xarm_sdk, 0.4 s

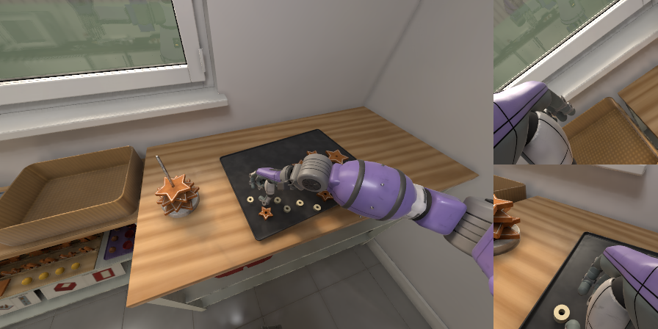R 438 -78 40, -14 38 -91, 94 34 0, 21, tips 16 21 106, 17 71 107, 7 44 74, -10 41 66. L 441 447 345, 0 -1 -100, -99 -17 0, 96, tips 15 12 123, 21 -106 124, 4 -106 125, -13 -107 122. Base. Camera 141 -10 508, 68 -9 -73, -13 -99 0
right.set_servo_cartesian([437.8, -78.3, 39.5, 179.9, -24.0, 110.0])
right.set_gripper_position(186)
right.move_thumb(16.4, 21.2, 106.4)
right.move_index(16.8, 70.8, 107.3)
right.move_middle(6.8, 43.5, 74.2)
right.move_ring(-9.9, 40.6, 66.2)
left.set_servo_cartesian([440.6, 447.2, 345.2, -180.0, -0.4, -80.1])
left.set_gripper_position(850)
left.move_thumb(15.1, 12.0, 123.1)
left.move_index(21.1, -105.7, 124.2)
left.move_middle(4.0, -106.2, 125.3)
left.move_ring(-12.5, -106.9, 121.5)
base.move(0.0, 0.0, 0.0)

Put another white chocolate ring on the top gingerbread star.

right.set_servo_cartesian([434.6, -87.0, 35.5, 180.0, -23.9, 109.9])
right.set_gripper_position(168)
right.move_thumb(16.5, 23.2, 106.7)
right.move_index(17.0, 70.5, 107.9)
right.move_middle(5.8, 43.5, 74.3)
right.move_ring(-9.9, 39.8, 66.1)
left.set_servo_cartesian([440.6, 447.3, 345.1, -180.0, -0.3, -80.1])
base.move(0.0, -0.2, 0.0)
